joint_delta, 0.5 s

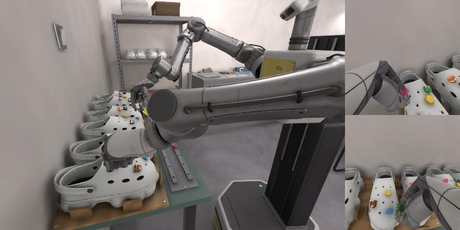R joints 113 47 -125 106 55 -31 134, 728 -53 141, 3 45 -89, 96 -26 -10, 9, tips 16 32 134, 17 66 135, 7 49 68, -11 47 60. L joints 82 85 -90 94 -112 24 -111, 717 366 143, 32 -34 -88, -93 -26 -24, 7, tips 16 -34 134, 17 -67 135, 7 -47 71, -11 -45 63. Torso joints 613. Camera 586 733 430, -3 -92 -39, -100 3 -1

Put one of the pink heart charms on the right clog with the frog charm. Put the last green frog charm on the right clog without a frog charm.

R517445533438726407505491t501510497i502490497m500499500r500500500 L500500500500500500500493t501494499i501506498m500500500r500500500
